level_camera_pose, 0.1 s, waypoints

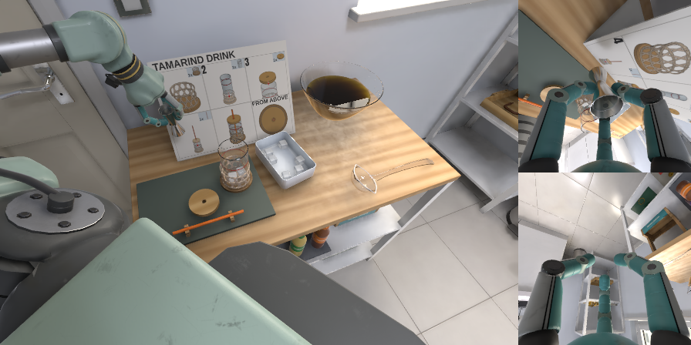R 528 432 75, 27 91 32, -36 -21 91, 34, tips 0 -25 146, 21 12 147, -22 13 147. L -234 429 522, 22 94 25, -22 -20 96, 25, tips 0 20 147, 19 -11 146, -17 -10 146. Base. Head 35 52. Camera 632, 0 79 61, 100 0 0
R632608269527591532464479591034t500500500i500500500m500500500 L441607381522594525478480596025t500500500i500500500m500500500 B500500500 E500500

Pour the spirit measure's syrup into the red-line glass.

R632608269527590533463478590034t500499500 L460598376529594519513477596011t500492497i489507495m511506495 E497497
